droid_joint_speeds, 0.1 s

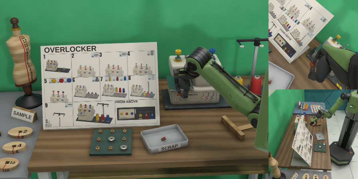R joints 20 22 108 -98 35, 541 -327 141, 0 0 -100, 79 -61 0, 9, tips 18 30 107, 18 63 109, 7 44 65, -10 41 58. Torso joints 770. Base. Camera -72 757 856, 54 -69 -48, -80 -60 -3

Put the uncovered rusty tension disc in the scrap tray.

[-0.40, -0.36, 0.08, 0.53, -0.56, 1.00, 0.000, 0.000, 0.000, 0.000, 0.000, 0.000, 0.000, 0.000, 0.000, 0.000, 0.000, 0.000, 0.000, 0.000, 0.000, 0.00]
